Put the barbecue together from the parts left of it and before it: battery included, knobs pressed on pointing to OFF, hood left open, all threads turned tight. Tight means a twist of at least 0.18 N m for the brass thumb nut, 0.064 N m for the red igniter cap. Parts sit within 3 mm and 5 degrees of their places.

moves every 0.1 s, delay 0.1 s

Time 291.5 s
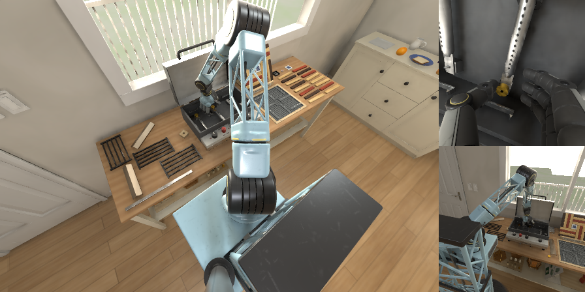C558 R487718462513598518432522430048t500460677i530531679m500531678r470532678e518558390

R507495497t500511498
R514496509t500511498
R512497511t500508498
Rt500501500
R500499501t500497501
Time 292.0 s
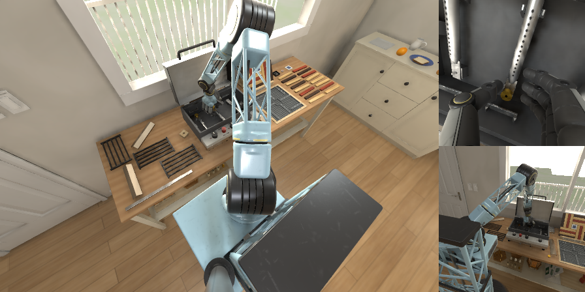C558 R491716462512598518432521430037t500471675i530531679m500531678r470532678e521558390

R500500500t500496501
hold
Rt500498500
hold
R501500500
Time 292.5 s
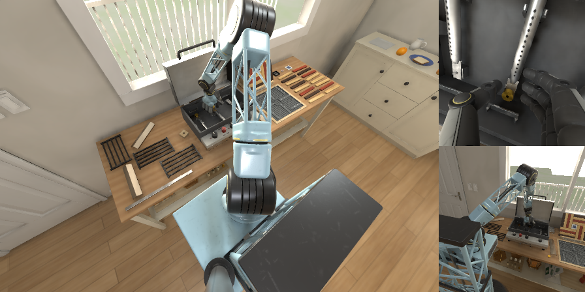C558 R491716462512598518432522430041t500468676i530531679m500531678r470532678e521558390

hold
hold
hold
R492501512
R484503522
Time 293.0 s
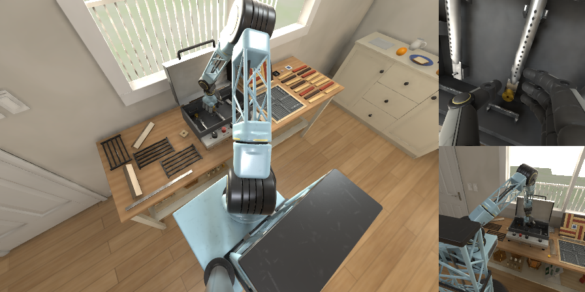C558 R490716464512598518432522430041t500467676i530531679m500531678r470532678e521559391

R480505513
R483504497
R494501489
R504501489
R508501487
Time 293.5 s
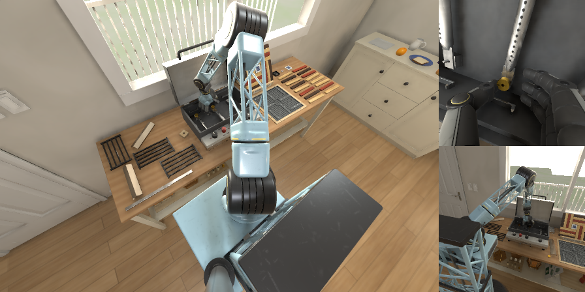C558 R485718465513598518432522430046t500463676i530531679m500531678r470532678e517561392

R507499484t500505499e504491495
R503497482t500507499e503490494
R501496485t500509499
R507496497t500510498
R512496512t500510498
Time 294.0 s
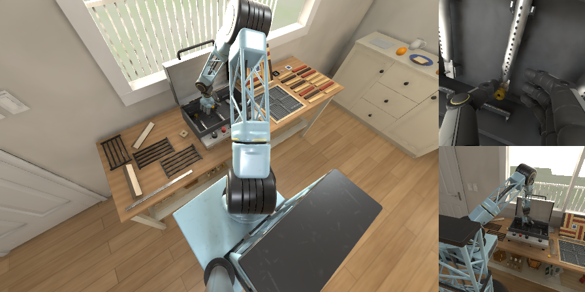C558 R488717460513598518432522430043t500465676i530531679m500532678r470532678e519557390

R504499524
R491502526t500499500
R481504512t500497501
R483504497t500496501
R495502489
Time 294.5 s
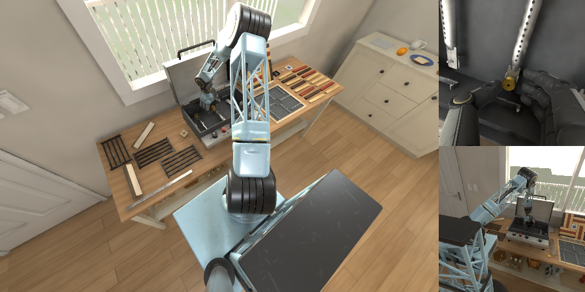C558 R485718467513598518432521430041t500467676i530531679m500532678r470532678e518562393

R504501488
R508501486
R507500484t500505499
R503498483t500507498
R501496485t500508498
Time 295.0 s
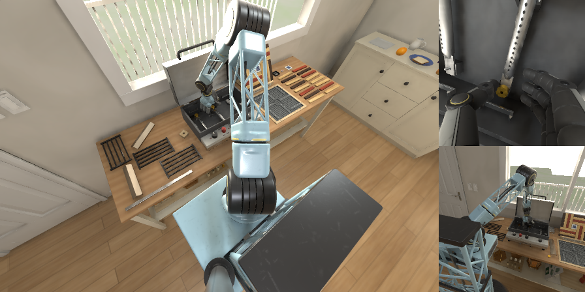C558 R487718461513598518432522430047t500461677i530531679m500532678r470532678e518558390

R506495497t500509498
R512496512t500509498
R504499524t500507499
R491503525t500500501
R482504512t500497501
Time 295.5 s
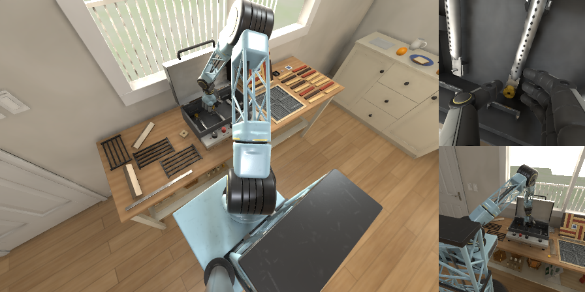C558 R488717467512598518432521430038t500470675i530531679m500531678r470531678e520561392

R483503497
R494502489e495497498
R504501488
R508501487
R506499484t500505499
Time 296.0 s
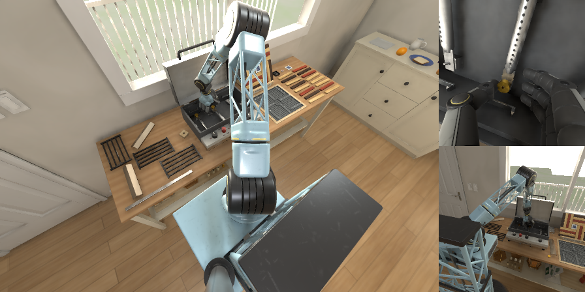C558 R486718464513598518432522430047t500462677i530531679m500532678r470532678e518560392

R502498483t500507499
R501496485t500509498
R507495497t500510498
R514496510t500509498
R512498511t500507498
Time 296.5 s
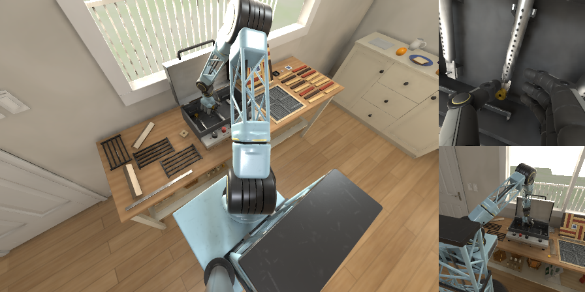C558 R490716461513598518432522430040t500469675i530531679m500532678r470532678e520557390

R506500505t500499500
Rt500497501
Rt500496501
R499500502
R492501512
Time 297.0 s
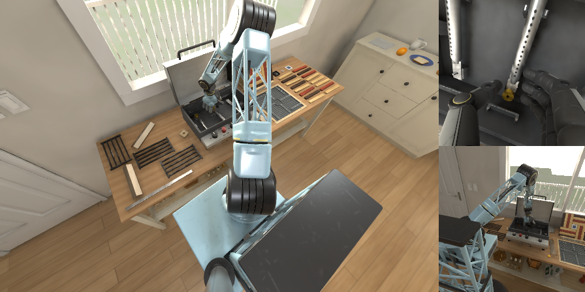C558 R491716463512598518432522430041t500468676i530531679m500532678r470531678e521558390

R484503520
R481505512
R483504497
R494501489
R504501489
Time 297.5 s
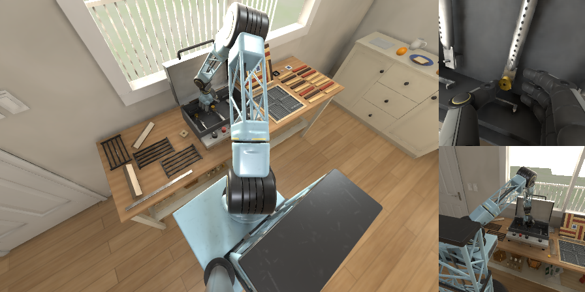C558 R484718466513598518432522430045t500463676i530531679m500532678r470531678e517562393

R508501487
R507499484t500506499
R503497483t500508499
R501496485t500509498
R507495497t500510498e509496497
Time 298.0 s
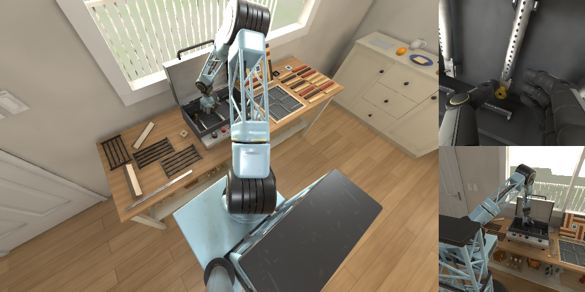C558 R487717459513598518432522430046t500462677i530531679m500532678r470531678e517557390

R512496511t500510498
R505499524
R490503526t500500501
R481504513t500497501
R483504497t500496501
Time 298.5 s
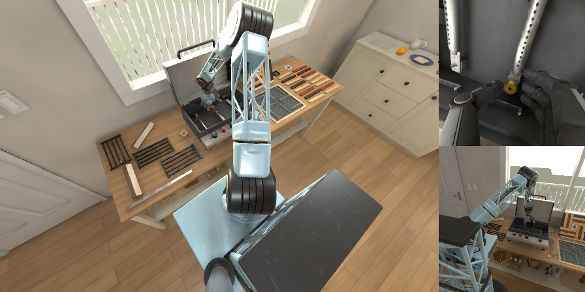C558 R486717468512598517432521430039t500470676i530531679m500532678r470531678e520562393

R495502489
R504501488
R508501486
R507499484t500505499
R503497483t500507498
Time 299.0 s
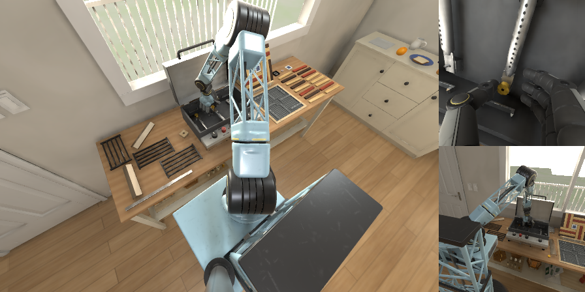C558 R487718462513598518432522430047t500461677i530531679m500532678r470531678e518559391

R501496485t500509498
R507496497
R512496512t500509498
R504499524t500507498
R490503525t500499500
